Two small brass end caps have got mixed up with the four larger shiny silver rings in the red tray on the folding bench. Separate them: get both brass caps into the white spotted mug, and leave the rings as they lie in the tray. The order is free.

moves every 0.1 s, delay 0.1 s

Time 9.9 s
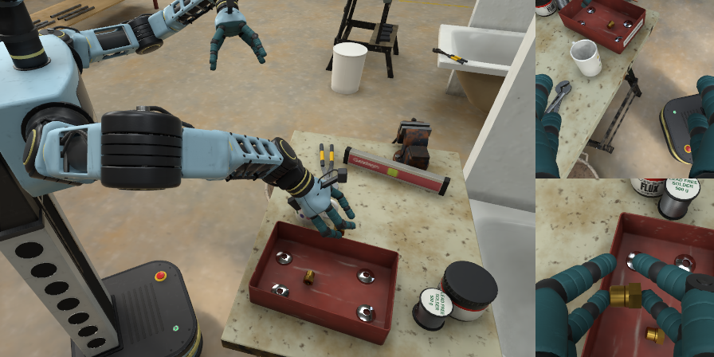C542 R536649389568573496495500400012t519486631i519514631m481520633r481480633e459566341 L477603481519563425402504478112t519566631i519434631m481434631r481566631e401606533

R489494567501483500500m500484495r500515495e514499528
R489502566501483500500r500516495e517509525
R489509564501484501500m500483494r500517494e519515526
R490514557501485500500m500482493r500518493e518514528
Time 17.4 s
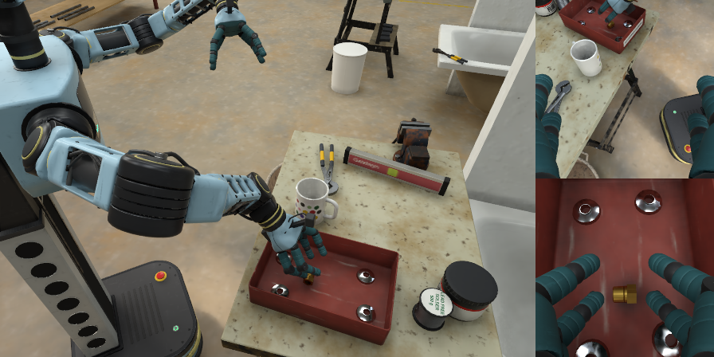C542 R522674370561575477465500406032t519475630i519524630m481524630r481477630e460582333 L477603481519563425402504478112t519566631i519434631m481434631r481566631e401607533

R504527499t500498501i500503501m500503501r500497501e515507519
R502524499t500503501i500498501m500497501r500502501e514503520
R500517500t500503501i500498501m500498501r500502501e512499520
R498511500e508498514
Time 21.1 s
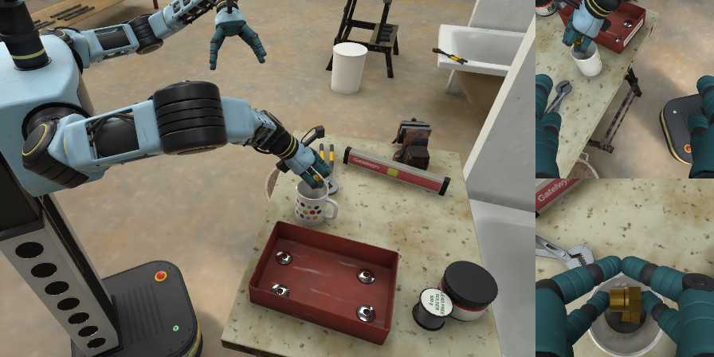C542 R531656425565574517525500403000t519491627i519504626m481520631r481480631e469571359 L477603481519563425402504478112t519566631i519434631m481434631r481566631e401607533

Rt500495502i500507503m500490497r500510497
Rt500491503i500512504m500496499r500504499
Rt500492503
Rt500500501i500501500m500488496r500512496
R498500500t500508497i500489496m500481493r500519493
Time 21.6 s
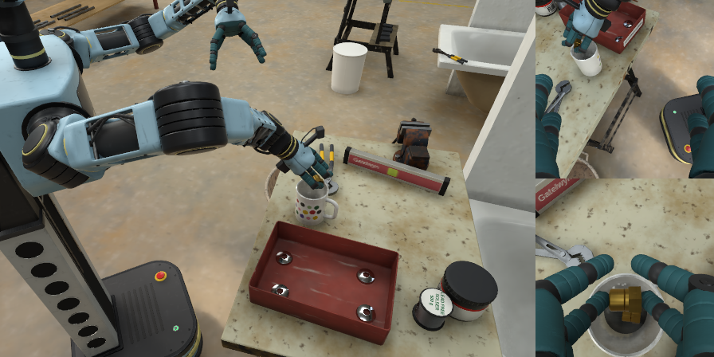C542 R531656425565574517525500403015t519483630i519514629m481520631r481479631e469571358 L477603481519563425402504478112t519566631i519434631m481434631r481566631e401607533

R496507499i500487495m500480493r500520493
R495514499t500506497i500491496m500481492r500519493
R495517499t500502499
R496515499t500499501i500502501m500485495r500515495
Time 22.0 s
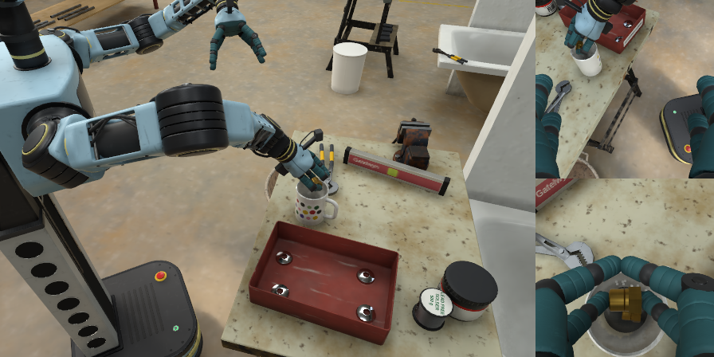C542 R530659425565574517525500403000t519491627i519504625m481519631r481480631e470573359 L477603481519563425402504478112t519566631i519434631m481434631r481566631e401607533

R497510499t500492503i500511504m500495499r500505499
Rt500492503i500512505m500496499r500504499
Rt500498501i500504502m500489497r500511497
Rt500506498i500492497m500482493r500518493
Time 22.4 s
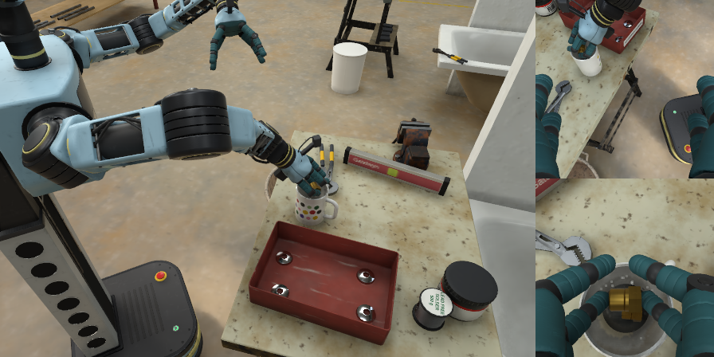C542 R530662425565574517525500403013t519484630i519513629m481520631r481479631e471574359 L477603481519563425402504478112t519566631i519434631m481434631r481566631e401607533

Rt500508496i500488494m500480492r500520492
Rt500506497i500490495
Rt500501499i500497498m500483493r500517493
Rt500494502i500507503m500492497r500508497
Rt500487504i500517506m500502500r500499500
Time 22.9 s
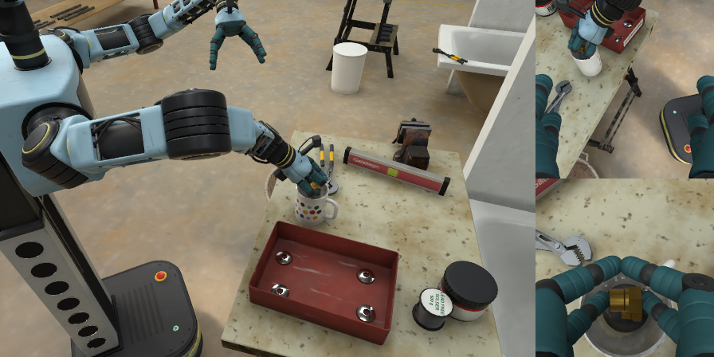C542 R530662425565574517525500403000t519490627i519504625m481520631r481480631e471574359 L477603481519563425402504478112t519566631i519434631m481434631r481566631e401607533

Rt500485504i500520505m500505500r500495500
Rm500505500
Ri500509501m500505500r500495500
Ri500504501m500502500r500498500
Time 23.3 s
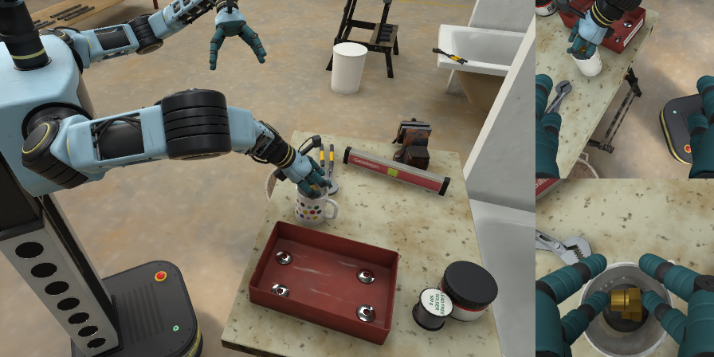C542 R530662425565574517525500403031t519476631i519523630m481524631r481476631e471574359 L477603481519563425402504478112t519566631i519434631m481434631r481566631e401607533

hold
hold
Rr500501500
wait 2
R499494500
R498486500
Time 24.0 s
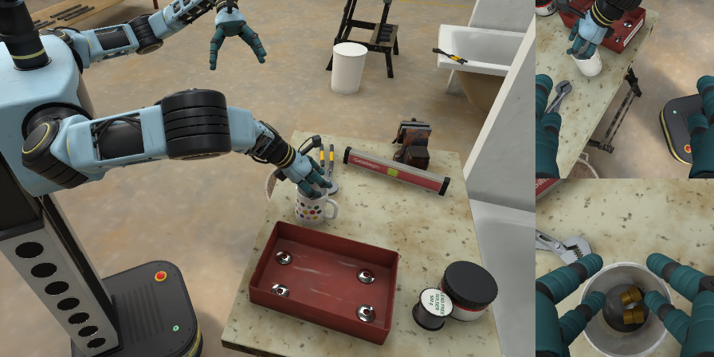C542 R530662425565574517525500403034t519475631i519525631m481526631r481475631e471574359 L477603481519563425402504478112t519566631i519434631m481434631r481566631e401607533

R496471499
R493457498t500494500i500506500m500506500r500494500e488482484
R486448496t500482500i500518500m500517500r500482500e484479478
R481444494t500471500i500529500m500529500r500470500
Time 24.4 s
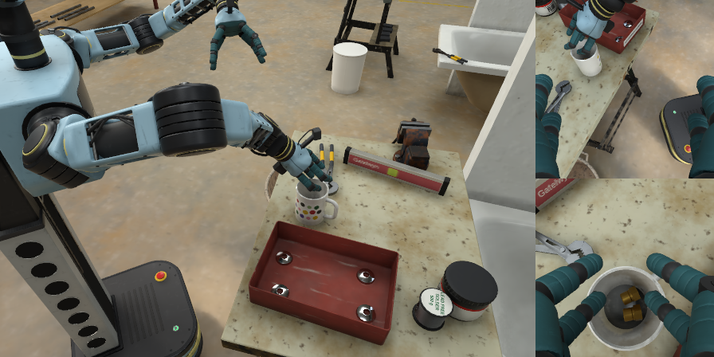C542 R529652425565574517525500403039t519472631i519527631m481528631r481473631e467569355 L477603481519563425402504478112t519566631i519434631m481434631r481566631e401607533

R477450493t500468500i500536500m500536500r500464500
R477458493500500500500
R480471495t500485499r500483499
R485481496
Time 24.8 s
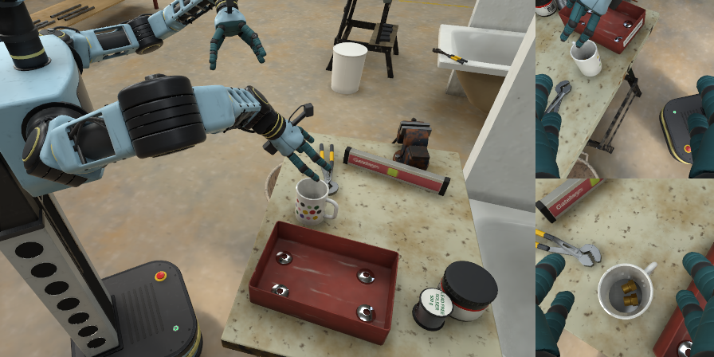C542 R522637423566573518526500403108t519439632i519562632m481563632r481438632e461563347 L477603481519563425402504478112t519566631i519434631m481434631r481566631e401607533

R491490498
hold
R498498499
hold
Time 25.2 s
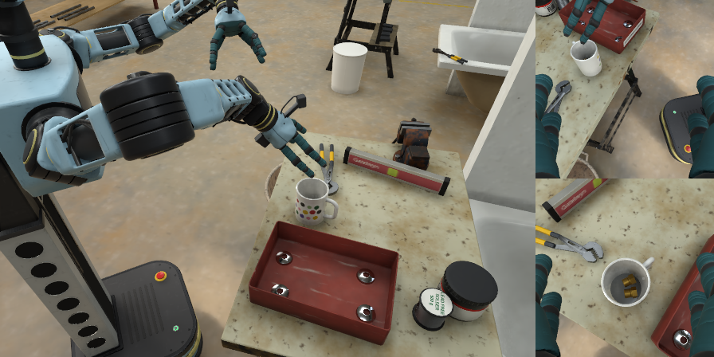C542 R519633422565574517526500403112t519434631i519566631m481566631r481434631e459562346 L477603481519563425402504478112t519566631i519434631m481434631r481566631e401607533

hold
hold
hold
hold
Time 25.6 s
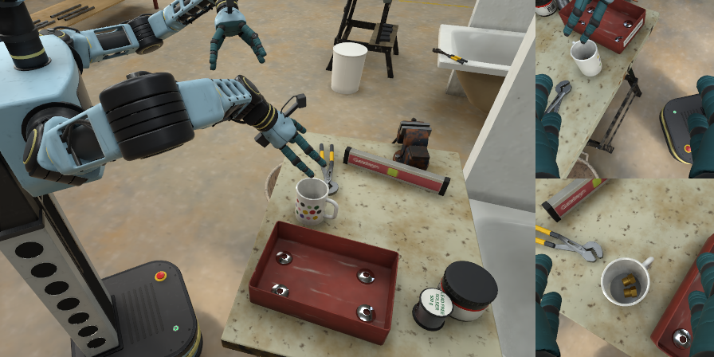C542 R519633422565574517525500403112t519434631i519566631m481566631r481433631e459562346 L477603481519563425402504478112t519566631i519434631m481434631r481566631e401607533

hold
hold
hold
hold
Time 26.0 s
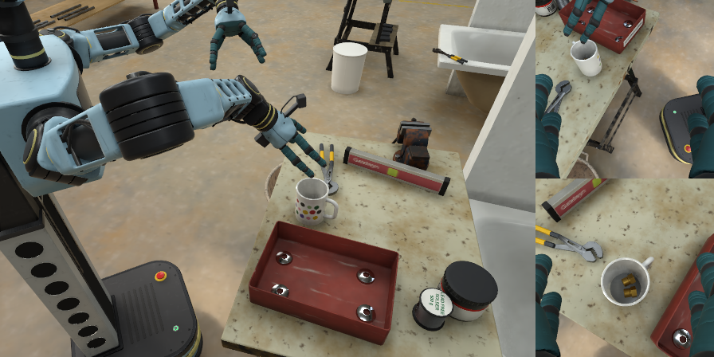C542 R519633422565574517525500403112t519434631i519566631m481566631r481433631e459562346 L477603481519563425402504478112t519566631i519434631m481434631r481566631e401607533

done
